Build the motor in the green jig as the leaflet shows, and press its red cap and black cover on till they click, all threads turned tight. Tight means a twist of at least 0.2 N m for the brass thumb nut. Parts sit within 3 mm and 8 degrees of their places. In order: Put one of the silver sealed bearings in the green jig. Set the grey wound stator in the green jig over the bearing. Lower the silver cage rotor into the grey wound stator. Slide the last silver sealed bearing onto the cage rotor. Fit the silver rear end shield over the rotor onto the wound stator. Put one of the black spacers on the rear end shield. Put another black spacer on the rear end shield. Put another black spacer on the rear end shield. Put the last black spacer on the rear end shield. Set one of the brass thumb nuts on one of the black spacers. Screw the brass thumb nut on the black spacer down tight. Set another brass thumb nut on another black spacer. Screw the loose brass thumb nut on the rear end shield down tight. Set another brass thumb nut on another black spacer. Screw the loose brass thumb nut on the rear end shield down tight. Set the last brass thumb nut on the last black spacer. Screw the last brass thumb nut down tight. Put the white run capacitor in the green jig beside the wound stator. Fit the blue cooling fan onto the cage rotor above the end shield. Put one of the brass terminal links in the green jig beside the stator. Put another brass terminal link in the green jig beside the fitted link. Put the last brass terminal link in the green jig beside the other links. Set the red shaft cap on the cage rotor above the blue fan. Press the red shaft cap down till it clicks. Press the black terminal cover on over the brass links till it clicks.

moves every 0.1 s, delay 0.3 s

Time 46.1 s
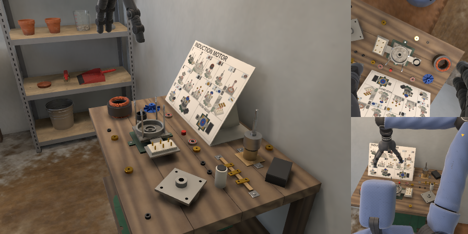C528 R460539459500600500430499572152t500408677i515590678m485590678e467437348

R498499500
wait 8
R496498500t500501500i500499500m500499500
R482498498t500509500i500491500m500491500
R469499496t500512500i500488500m500488500
R476499497t500511499i500489499m500489499
R490498499t500508499i500490499m500490499
R498499500t500506500i500489500m500489500
Rt500506500i500488500m500488500
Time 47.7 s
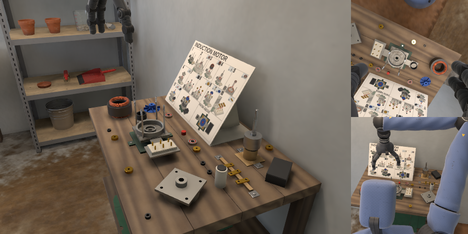C528 R452539457500600501430500572138t500419677i515580679m485580679e467436348

Rt500506500i500488500m500488500
Rt500507500i500488500m500488500
R497498500t500508500i500488500m500488500
R496497500t500509500i500488500m500488500
Rt500509500i500488498m500488498
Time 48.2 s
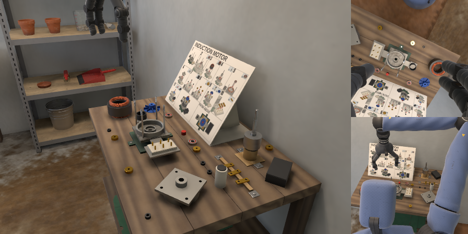C528 R451539457500600501430499572111t500429677i515562678m485562678e467437348

Rt500509500i500488492m500488492
Rt500509500i500488487m500488487
Rt500510500i500488485m500488485
Rt500510498i500496493m500496493 B500501499
Rt500512491i500497495m500497495 B504506493
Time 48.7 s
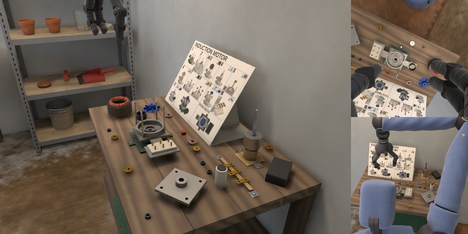C528 R450538457500600501430500572078t500442677i515542673m485542673e467436348

Rt500512486i500498498m500498498 B510515481
Rt500511485i500498498m500498498 B516526467
Rt500508495i500499498m500499498 B523536455
Rt500506501i500493497m500493497 B528543445
Rt500498501i500499500m500499500 B531548439
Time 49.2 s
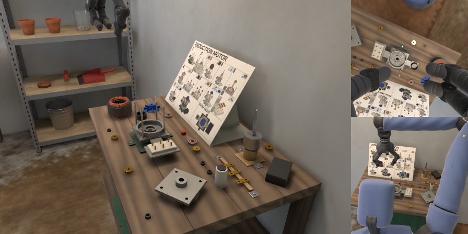C528 R454538457500600501433499575050t500461666i515533661m485533661e465436348

Rt500500497 B534551436
Rt500504496i500498500m500498500 B534551435
Rt500501497i500502501m500502501 B532548438
B529544444
B524538453
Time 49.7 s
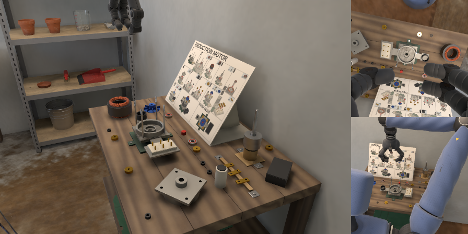C528 R468538455500600501452499588042t500466661i515531660m485531660e456436346

B518529465
Ri500501500m500501500 B512518477
B505508490
hold
hold
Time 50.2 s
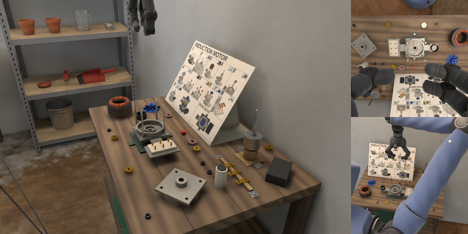C528 R479538451500600501468499595043t500466659i515532660m485532660e446436344

hold
hold
hold
hold
hold
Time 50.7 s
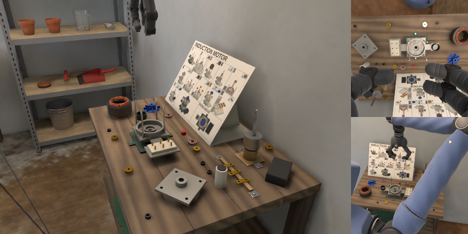C528 R479538450500600501469499595044t500466659i515533660m485533660e445436344

R498499500
R498503501
R496512501499499500500
R493525500499498500500
R490536500499497500500
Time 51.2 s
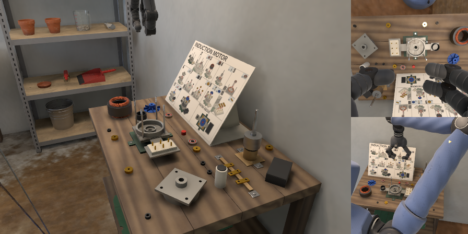C528 R479539450500600501469499595044t500466659i515533660m485533660e445436345

R486544499499497500500
R482547499500497500500
R480546498500496500500e524529496
R479542498501496500500
R481535498501497500500
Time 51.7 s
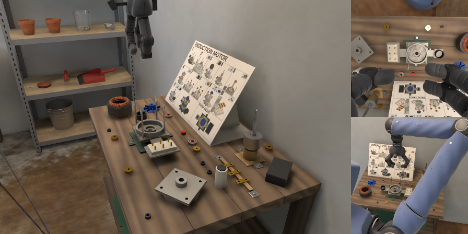C528 R474557449500600498465501594044t500466659i515533660m485533660e453443346

R484525499501498500500
R489514500
hold
hold
hold
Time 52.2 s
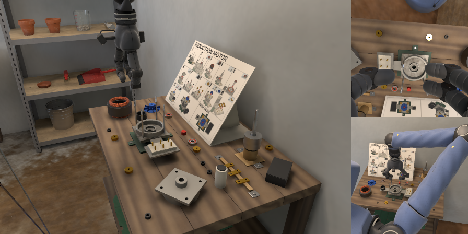C528 R465577448500600500460500592044t500466659i515533660m485533660e462455345

hold
hold
R501498506
R505498513500502500500
R512501525500504500500
R518505536500505500500
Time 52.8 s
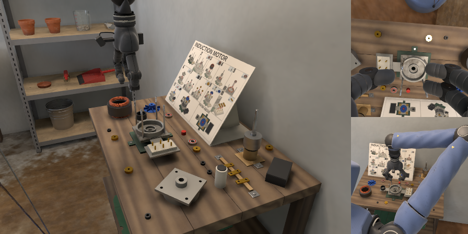C528 R465577448500600500460500592044t500466659i515533660m485533660e463456345

R521509544500506499500
R522513547500507499500e512511546
R523517548501507499500e512514547
R523520546501507499500e512519545
R522525543501507499500e512523544
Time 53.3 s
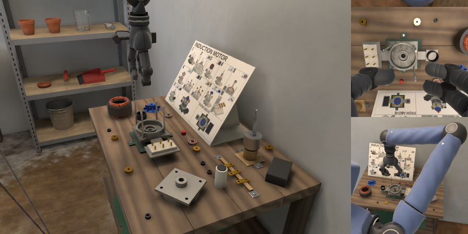C528 R474581466499600499468500595044t500466659i515533660m485533660e467459360

R520529542501506499500
R519533539501505499500
R517538535501505499500
R514543529501505498500e510533533
R510545522501503498500e508532528
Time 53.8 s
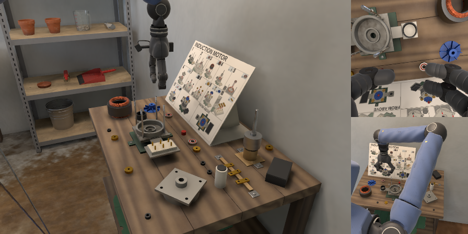C528 R487595491499600499480500598044t500466659i515533660m485533660e473469387

R505540514501502499500e508530519
R502533507
R501522503
R499513501500500499500
R498505500
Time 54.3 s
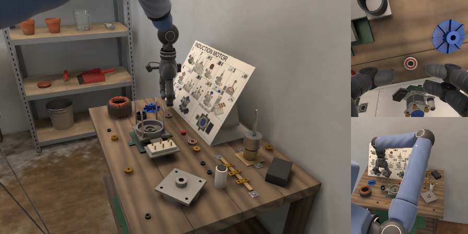C528 R493618503499600500487500599044t500466659i515533660m485533660e478485404

hold
hold
hold
hold
R500500501
hold
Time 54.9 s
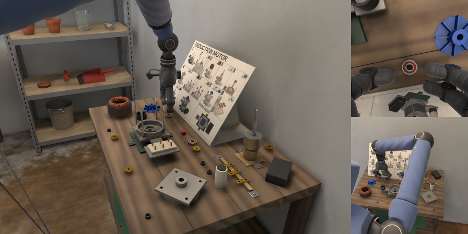C528 R493623503500600500487500599044t500466659i515533660m485533660e479490405

R500499500
hold
hold
hold
R498504501t500506500i500495500m500495500
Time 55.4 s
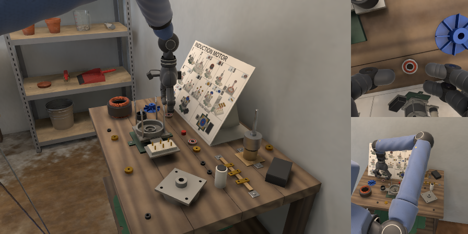C528 R494623503500600500487500599044t500466659i515533660m485533660e479491405

R497510502
R498515502i500495500m500495500
R499516501t500503500i500495500m500495500
R498513500t500502500i500495500m500495500
R498507500t500502500i500495500m500495500e501505503
R499502501t500503500i500495500m500495500
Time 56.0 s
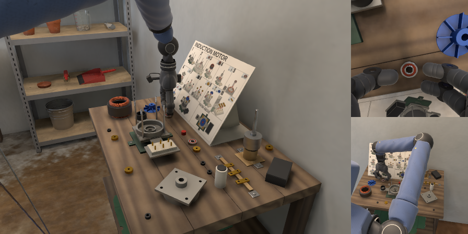C528 R494628504500600500487500599034t500472659i515528660m485528660e480494406

Rt500503500i500495500m500495500
Rt500504500i500495500m500495500
Rt500504500i500495500m500495500
Rt500500499i500499499m500499499
Rt500501498i500498498m500498498
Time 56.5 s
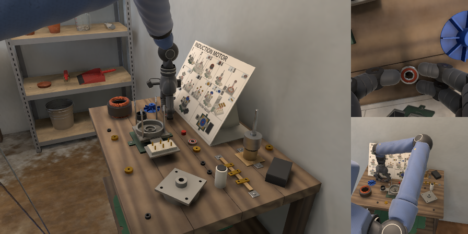C528 R493632504500600500487500599023t500475659i515521660m485521660e481496407

Rt500503497i500497497m500496497
Rt500505497i500496498
hold
R498498500t500506498m500495499
R498497500
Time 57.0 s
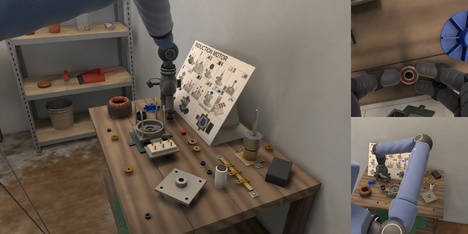C528 R494632504500600500487500599021t500475659i515519660m485519660e481496407

R499496501m500495498
R499495501
R499494500
R499493500
R499490500
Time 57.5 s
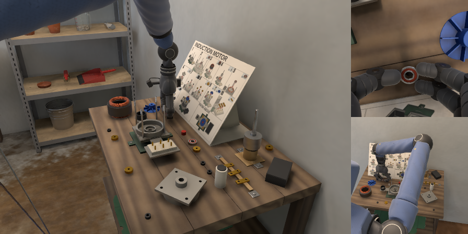C528 R493631504500600500487500599021t500476659i515519660m485519661e481495407

R499487500
R498479499
R497470497e495483494
R497465494500499500500e494478490
R495463491500498500500e494478487
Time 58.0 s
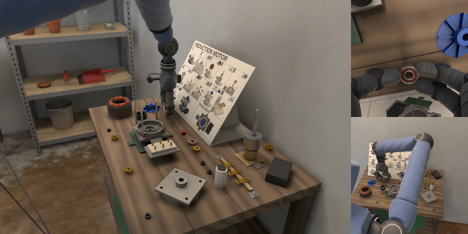C528 R493626503500600500487500599021t500476659i515519660m485519661e480493406

R494464488500498500500e495479485
R494467486499497500500e495481484
R493471483499497501500e495482482
R492473482500497501500e495483480
R492475480500497500500
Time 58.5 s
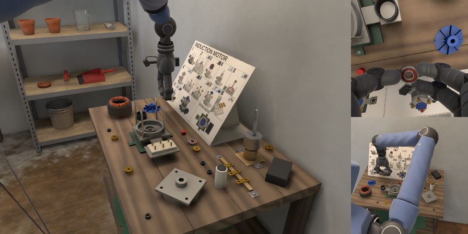C528 R492607498500600501484500599021t500476659i515519660m485519661e477480399

R491478479499496500500
R491480478499496500500
R490482478499496501500
R490485477500496501500
R490487476500496500500e496491476
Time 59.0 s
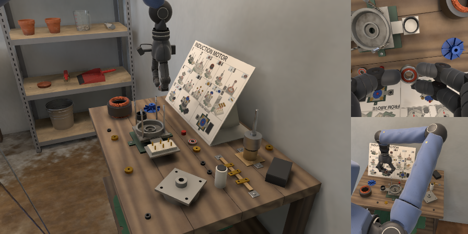C528 R488594487500600500477500597021t500476659i515519660m485519661e474470386

R490490475499496500500e495491478
R490492475499496500500e496494477
R489496476499496501500e498498477
R490499476500496501500e499500477
R490506476500496500500
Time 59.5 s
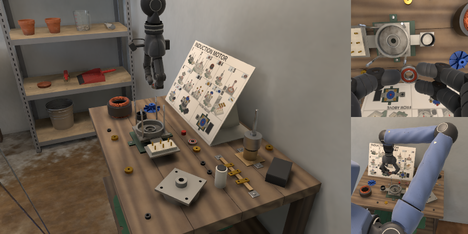C528 R483587473500600500470500595021t500476659i515519660m485519661e471464372

R491514478499496500500
R493524486499497501500
R496532494e511519500
R498536499e512520506
R498536501e514524506
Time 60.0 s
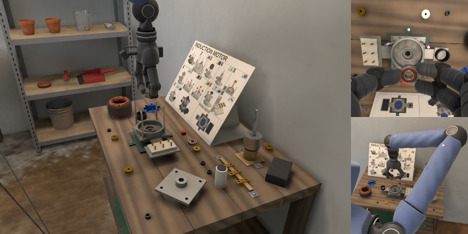C528 R478592460500600500463500593021t500476659i515519660m485519661e471464360

R499531500e512521505
R499525499
R498516500
R498509501
hold
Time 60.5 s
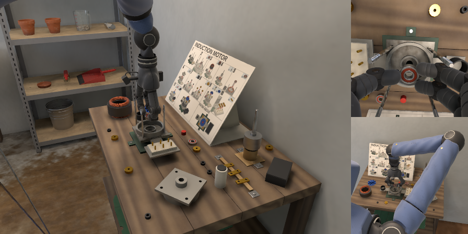C528 R478611459499600499462500593021t500476659i515519660m485519661e477475362

R499500501
R499498501500500499500
hold
R499499501
R500501501499500501500
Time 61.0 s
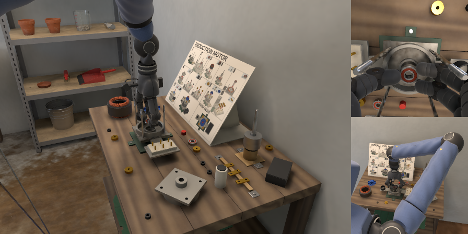C528 R478615459499600500462500593021t500476659i515519660m485519661e479478363

R500503501497500501500
R499504501
R498504501
R498503500i500497499m500494496
R499503500
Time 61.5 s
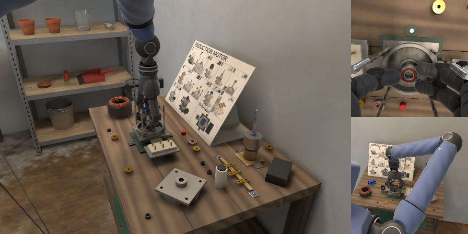C528 R478616459499600497462502593021t500476659i515519660m485519661e479479366

R499503500
R499504501
R498504501
R498503501
R499501500
